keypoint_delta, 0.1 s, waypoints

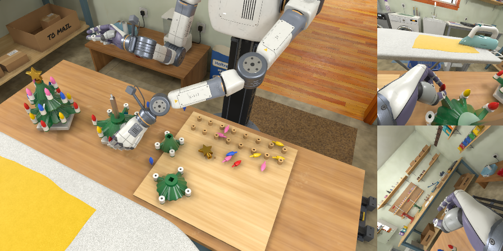R -366 543 944, -98 0 -18, -18 0 98, 11, tips 15 28 125, 15 65 125, 6 44 74, -10 40 66, -22 39 59. L -269 764 613, -68 70 21, 31 1 95, 3, tips 15 -34 124, 16 -60 125, 7 -44 67, -10 -41 61, -21 -40 55. Base. Camera 843, 0 74 67, 100 0 0

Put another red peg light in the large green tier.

R499501499500500505502500496t500500500i499500500m500500500r500500500l500500500 L500500500499500496501500504t500499500i500501499m500500500r500500499l500500499 B500500500
